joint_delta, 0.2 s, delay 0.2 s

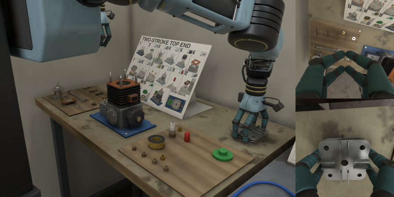R joints 66 43 -94 58 -94 63 31, 541 -350 12, 0 0 -100, -97 25 0, 86, tips 19 -52 131, 19 51 131, -19 51 131, -19 -51 131. L joints 100 58 -102 97 -85 86 -52, 497 292 244, 0 0 -100, 0 -100 0, 0, tips 19 10 129, 19 -6 128, -19 -7 129, -19 8 129. Torso joints 842. Base. Camera -278 -561 412, 74 57 -34, 61 -79 0

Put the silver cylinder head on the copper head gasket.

R511515499530495510515485t500517501i500473500m500473500r500528500 L500501500502500500500500t500483491i500523486m500524485r500475485 B500500500
